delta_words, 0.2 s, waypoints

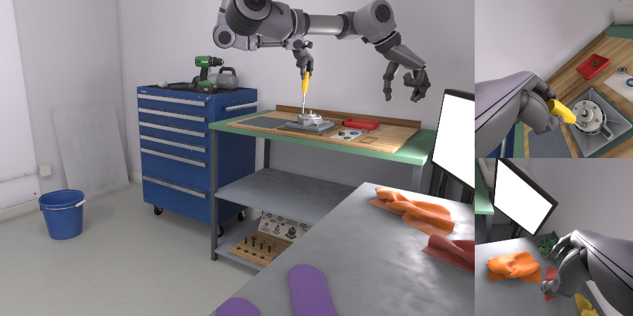R 443 123 1010, 0 100 0, 100 0 -2, 53, tips 15 13 124, 24 81 125, 5 81 126, -11 40 66, -27 38 59. L 323 133 1810, -1 100 5, -64 3 -77, 19, tips 15 -28 124, 22 -63 126, 5 -60 125, -12 -43 56, -28 -40 51. Base. Camera 1243, 0 29 96, 100 -1 0

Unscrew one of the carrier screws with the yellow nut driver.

R right 0 tipaway 0 open 1t501499500i500500500m500500500r500500500l500500500 L right 1 up 1 cw 31 tipright 1 close 15t505463484i498527488m500514493r500500500l500500500 B500500500
